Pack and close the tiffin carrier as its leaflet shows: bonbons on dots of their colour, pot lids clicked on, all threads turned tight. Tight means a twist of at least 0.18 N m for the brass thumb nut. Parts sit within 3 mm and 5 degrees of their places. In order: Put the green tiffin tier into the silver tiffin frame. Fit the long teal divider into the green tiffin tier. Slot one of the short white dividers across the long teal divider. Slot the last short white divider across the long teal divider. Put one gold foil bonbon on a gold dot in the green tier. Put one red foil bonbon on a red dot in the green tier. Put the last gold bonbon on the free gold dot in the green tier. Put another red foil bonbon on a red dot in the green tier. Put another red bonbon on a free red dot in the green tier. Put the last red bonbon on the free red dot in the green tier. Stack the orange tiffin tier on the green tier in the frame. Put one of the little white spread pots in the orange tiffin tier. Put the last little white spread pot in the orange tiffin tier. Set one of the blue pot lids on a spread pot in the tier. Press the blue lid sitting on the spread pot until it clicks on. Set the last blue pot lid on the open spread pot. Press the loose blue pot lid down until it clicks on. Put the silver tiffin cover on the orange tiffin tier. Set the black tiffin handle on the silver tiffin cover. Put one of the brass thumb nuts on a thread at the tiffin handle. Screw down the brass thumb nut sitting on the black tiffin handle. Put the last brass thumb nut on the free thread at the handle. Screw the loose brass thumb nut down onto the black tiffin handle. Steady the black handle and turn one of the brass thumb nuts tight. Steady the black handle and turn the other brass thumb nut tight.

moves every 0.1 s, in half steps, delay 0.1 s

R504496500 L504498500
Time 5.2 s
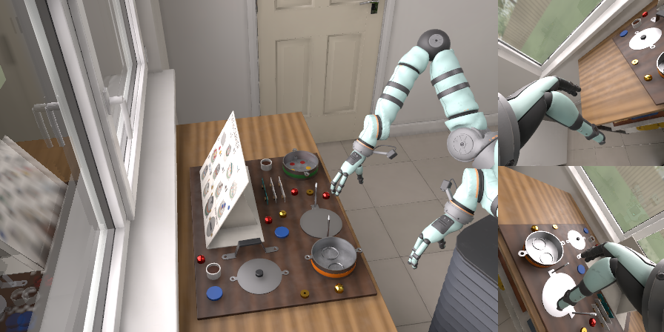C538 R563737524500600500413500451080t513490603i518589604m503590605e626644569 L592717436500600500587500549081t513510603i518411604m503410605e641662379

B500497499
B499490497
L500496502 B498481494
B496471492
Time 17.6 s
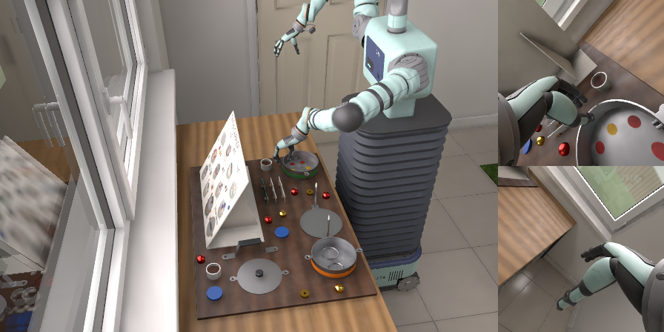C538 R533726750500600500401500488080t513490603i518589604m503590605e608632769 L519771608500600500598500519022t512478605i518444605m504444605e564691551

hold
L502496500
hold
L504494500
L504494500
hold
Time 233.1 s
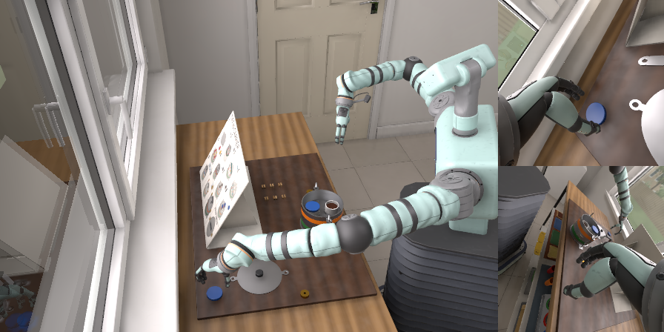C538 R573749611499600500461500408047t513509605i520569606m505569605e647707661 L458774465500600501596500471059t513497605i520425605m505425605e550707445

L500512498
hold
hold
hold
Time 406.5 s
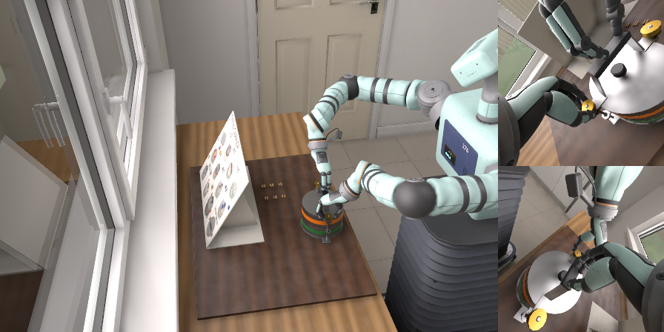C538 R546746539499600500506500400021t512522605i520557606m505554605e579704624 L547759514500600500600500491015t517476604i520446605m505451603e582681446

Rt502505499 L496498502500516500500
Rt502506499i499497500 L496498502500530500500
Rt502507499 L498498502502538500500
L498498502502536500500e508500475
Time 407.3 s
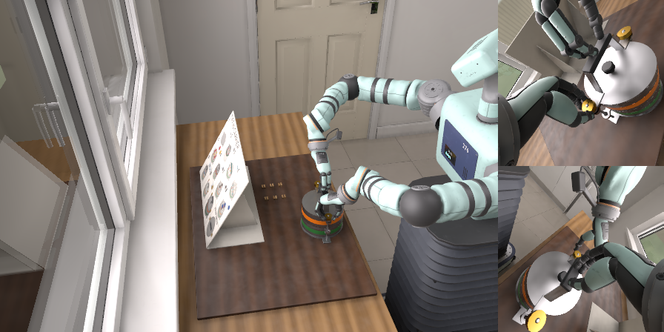C538 R546746538499600500506500400017t513524604i520554605m505554605e579704624 L547759514500600500593500464013t511474604i520445605m506452603e583682440

Ri500498500 Lt506483494i498514496m499506498
Rt500505499 Lt503506503i500502499m500501500
L508498501500498500500t501514505i501496500m500498500
L508500503500496500500t501515505i501495500m500498500
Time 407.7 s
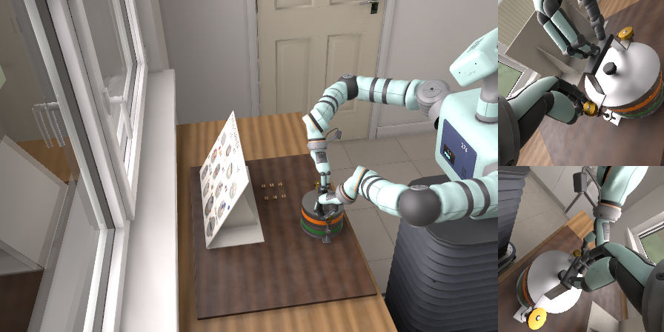C538 R545746539499600500506500400015t514526604i520553605m505554605e579704624 L546758514500600500593500463000t505458598i520449605m505453603e583682440

Rt499504499i501499500 L508500503500494498500t501515505i500495500m500498499
Rt499504500 L508502505500484498500t502515505i500496500m500498499
Ri501500500 L506502506500472500500t504520505i500494500m501493500
Rt498503500 L506504504502450498500t509523505m500489501
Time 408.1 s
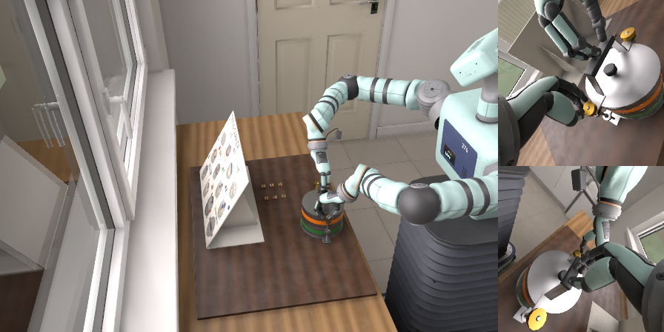C538 R546746539499600500506500400014t514526604i520552605m505554605e579704624 L547758515499600499595500469004t503463599i520444605m505450603e583681442

Ri500501500 L506504504502430498500t512526506i500498501m500490502
Ri500502500 L504506504500422500500t515525504m500495501e486486579
L500502500498424500500t509509501
Rt499502500i500502501 L502498496500438500500t501497500
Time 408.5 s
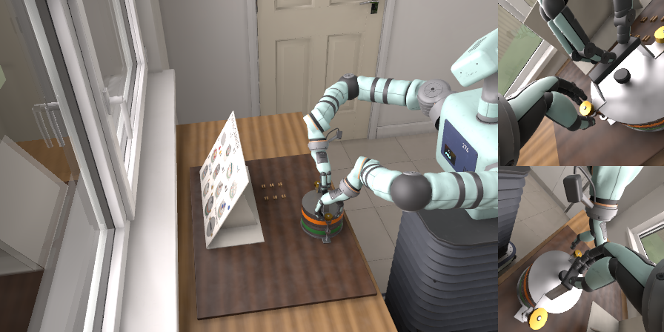C538 R546746539499600500506500400013t513527604i520552605m505554605e579704624 L548758515500600500599500515035t513487605i520440605m506440605e580680453

Rt499501500i500502501 L501496492500456502500t497492500i500504500m500502501
Rt499500500 L501498492500476500500t496487500i500506500m500507501
Rm500500501 Lt498487500i500506500m500504501
Rt499499501 Lt499489500i500506500m500506500
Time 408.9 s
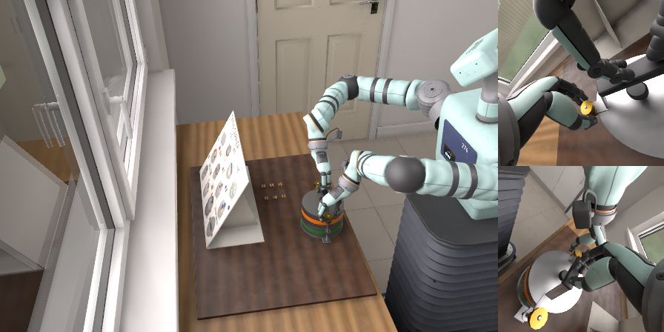C538 R546746539499600500506500400013t513527604i520552605m505554605e579704624 L548758515500600500588500547029t514483605i520443606m506442605e580677462

Ri500503501 L500500498498502500500t500495500i500501500m500505500
L500500498498504500500t501491497i499508498m499506498
Rt499499500i500503501 L500500498500506500500t502479492i498514495m499509495
Rt499498500i500503501 L500500498502518500500t503471487i497518493m499512493
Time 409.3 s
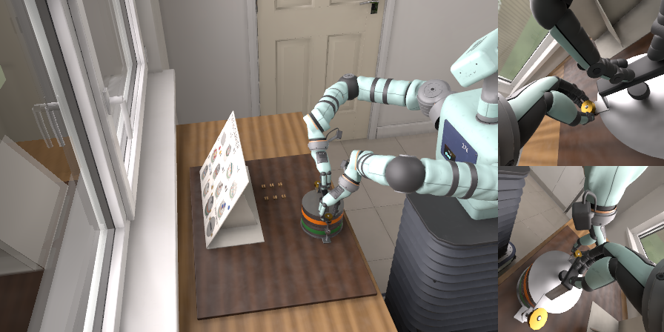C538 R546746539499600500506500400013t513527605i520553605m505553605e579704624 L548758515500600499589500546019t513477605i521444606m506447606e580677462

Rm501501500 L498498498500532500500
Rt499498500 L498498498500536500500t502470487i496520493m499512495
Ri500505501 L496498498500538500500
Rt500498501 L496498498500538500500t499471487m500511495
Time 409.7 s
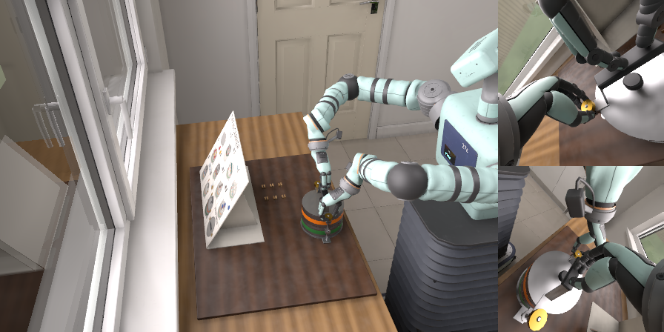C538 R546746539499600500506500400014t512526604i520552605m506553605e579704624 L548759514500600500596500529016t516476604i521445606m504449604e580678457

Ri501506501 L498498498500538500500
Rm500502501 L496498500500538500500
L496498500502534500500t496472487m501508496
Ri501505501m499502501 L498498502502522500500t501474489m501505497
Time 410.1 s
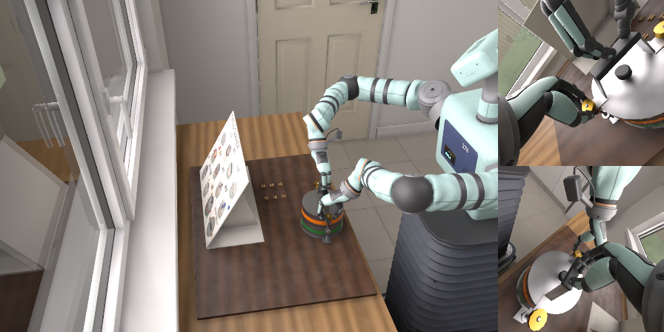C538 R546746539499600500506500400015t513525604i520553605m506553605e579704624 L547759514500600499600500497013t512475604i520445606m504453603e581681446

Rt499498501 L498498504t501477491i498517494m500502499
Lt500479492i498516495m500501500
Lt500481493i499515495m500499500
L498498506500504500500t500484495i499513496m501498501
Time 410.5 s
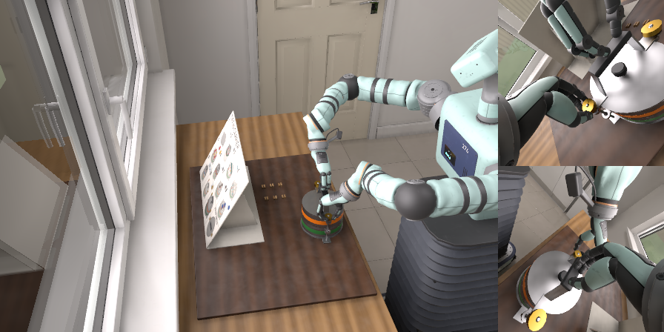C538 R546746539499600500506500400016t513525605i520554605m505554605e579704624 L547758514499600500600501491013t512475604i520445606m505454603e582682445

Rm500501500 L498498504500516500500t500486495i499512496m501497501
L498498504500530498500t499487496
L498498506500538498500
Ri500503501 L498498506502536500500t499481493i497517494m500499500
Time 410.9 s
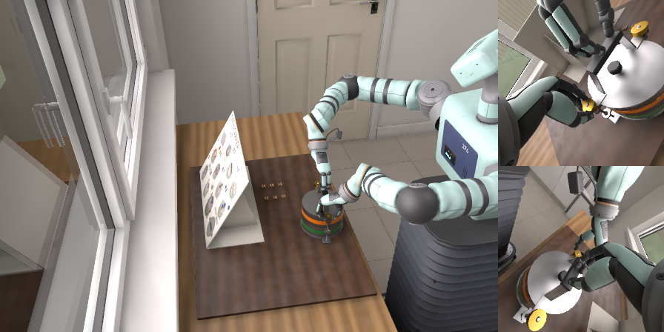C538 R546746539499600500506500400017t513525605i520555605m505554605e579704624 L547758514500600499597500477013t512474604i521445606m505453604e582682443

Rt499498500m500499500 L500498506502522500500t504479491i497519493m500505498
Ri500502501 Lt506477490i497519492m499510494
Lt507477490i497520492
L505498508500502498500t508477491i496521492m499507497
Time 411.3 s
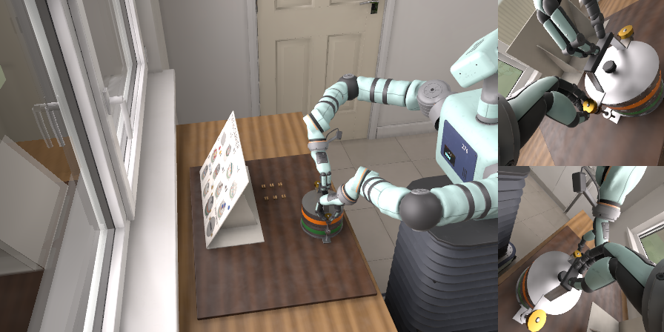C538 R546746538499600500506500400017t513524604i520554605m505554605e579704624 L546759513499600500593501464005t508470602i522446606m505458600e583683439

Lt508478491m500501501
Lt508483494i495517494
Rt498500501 Lt506489497i496512496m500499501
Lt502496499i499504499m500500499
Lt500500499i501500500
Rt498500500 L503498508t500501500i502499500m500499500
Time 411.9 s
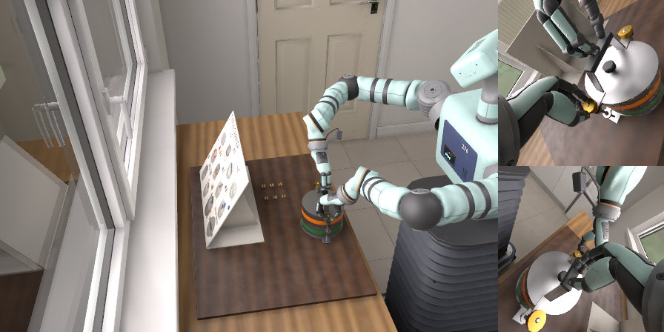C538 R546746538499600500506500400016t513525605i520554606m505553605e579704624 L547758513500600500593500464007t508471603i522445606m504460600e583683439

Lt500501499i501499499m500498500
Lt501502500i501498499m500497500
Ri500502500 Lt501506500i500496499m500490502
Lt504512502i499493500m500480505
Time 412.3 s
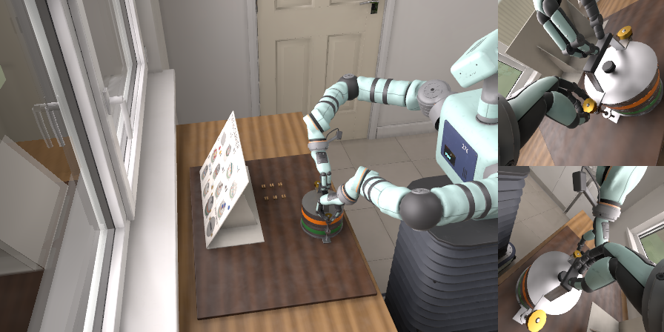C538 R546746538499600500506500400016t513525605i520554605m505553605e579704624 L547758514500600500593500463011t508474603i523442605m504459598e583683439

Lt504511502i498495500m501475507
Lt503506501i498498500m502472507
L498502504500500500500t502501500m502484503
Li499501500m501500500
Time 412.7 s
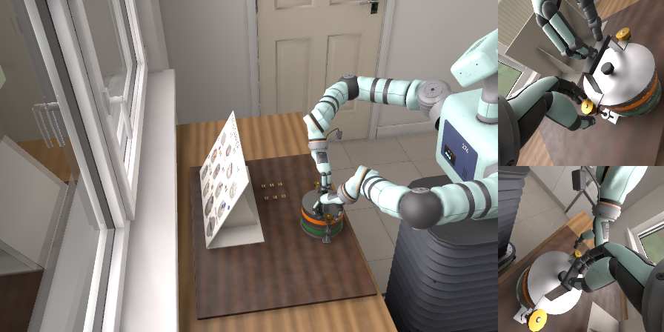C538 R546746539499600500506500400016t513526604i520555605m505553605e579704624 L547758515500600500593500463036t512483604i521437605m506432605e583683439

Ri500500501 L500498500500498500500t501499500i499502500m500504500
L502498502500484500500m499505500
Ri501499501 L502498504500468500500i500501500e492494527
L500498504500446500500t501492499i500504499m500503499
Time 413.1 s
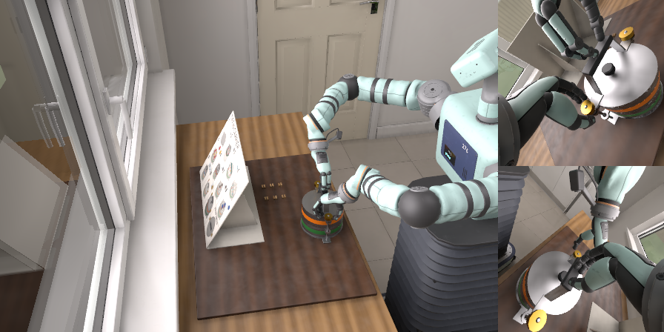C538 R546746538499600500506500400016t512525604i520554606m505553605e579704624 L547758515500600500596500471032t512482604i520439605m505436605e583683441

L500500502500430500500t500499500i500501500m500502500
L500500502500424500500t501494499i499503499m500504499e488480575
L500498500500424500500t500503501i500498501m500501501
L502496498498438500500i500498500m500501500
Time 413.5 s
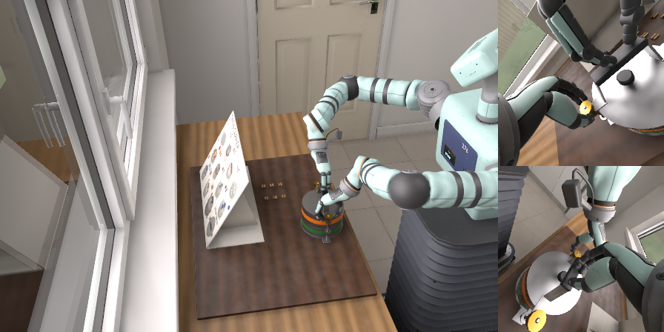C538 R546746538499600499506499400016t513525605i520554606m505553605e579704624 L547759515500600501596500529026t513479604i520441605m505440605e580679457

Ri500500499 L504498496498456500500i500501501m500502501
Rt498500500 L502498496500478500500t500501500i500505500m500505500
Lm500505500
Ri500499500 Li500506500m500506500
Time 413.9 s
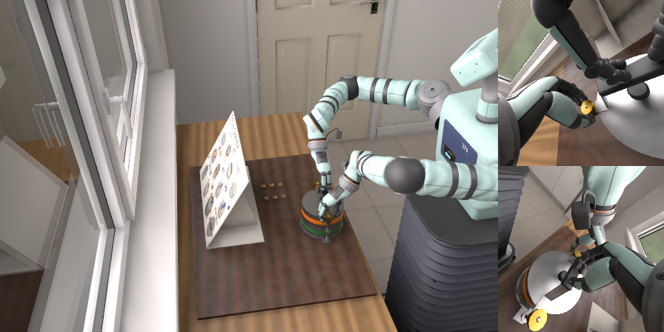C538 R546746539499600499506500400015t513526604i520554605m505553605e579704624 L548758515500600500588500547027t513482605i520443606m505442605e580677462

Li500501500m500505500
L500500498500504500500t500496499i500503499m500501499
L500500498500508500500t501486497i499507498m500504498
Rt498498501 L500498500500518500500t502476493i498512496m500508496
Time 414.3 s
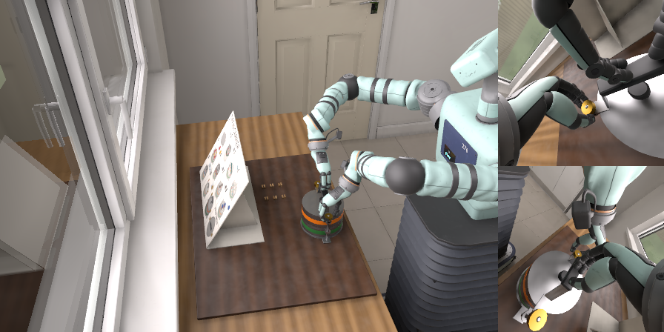C538 R546746539499600500506500400015t513526604i520554605m505553605e579704624 L548758514500600500589500546022t513480604i520444606m505447605e580677462

Rm501501500 L500498500500530500500t503472489i498515494m499511494
L498498498500536500500i498516494m499510495
Rm500501500 L498498498500538500500t502473489i498519494m499511495
Ri499499501 L496498502500538500500i498519493m500508497
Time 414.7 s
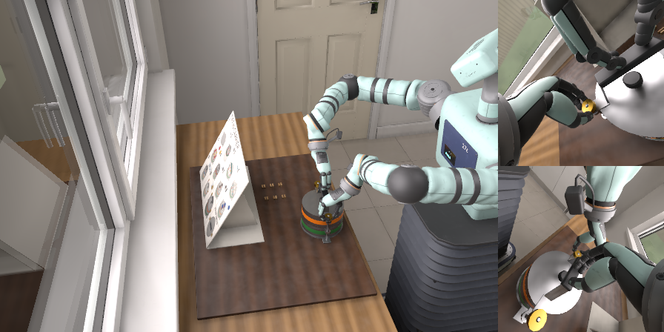C538 R546746538499600500506500400016t513525604i520553605m506554605e579704624 L548758514500600500598500521011t511473603i520445605m504454602e580680454

L496498504500538500500t505475490i498521493m500505499
Ri500500501 L496498504500538500500t505474489i497522492
Ri500502500 L498498506500536498500
L498500506500522498500m500501500
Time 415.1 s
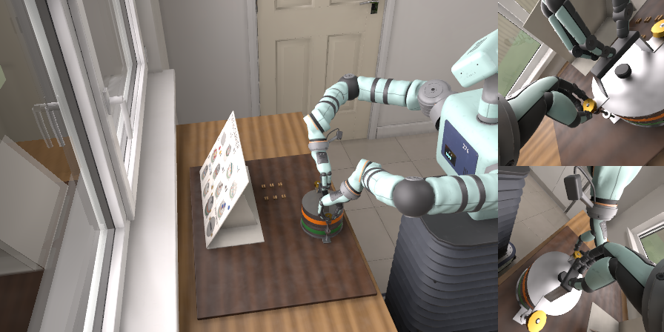C538 R546746538499600500506500400016t512524605i520552606m505554605e579704624 L548758514499600500600501497010t512474603i520444606m504457601e581681448

L498500506502508500500t503477491i499519494m501499501
Rt499500500i500502500 Lt503479492i500518494m501497502
Lt502481493i500517495m501496502
Ri500502500 L498500506500502500500t501485495i499515496m501494503
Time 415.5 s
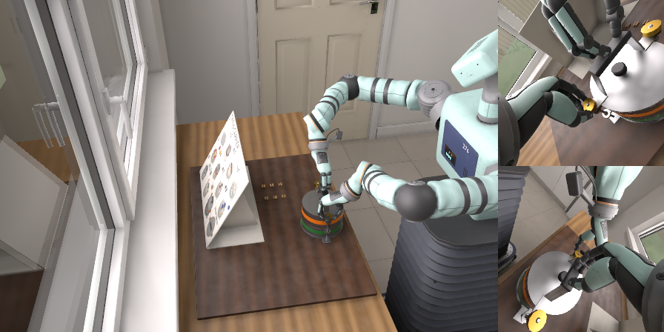C538 R546746538499600501506501400016t512525604i520553605m505554605e579704624 L548758513499600500600501491011t513474604i520444606m505457602e582682445

Ri501502501 L498500506500516500500t500487496i499514496m501493503
Ri501502501m500499500 L496500506500530498500t500489496i499513496m501493503
Ri501502501 L496500506500538498500t500489497m501492504
Rt499500501 L499500508500536500500t499487496i497517494
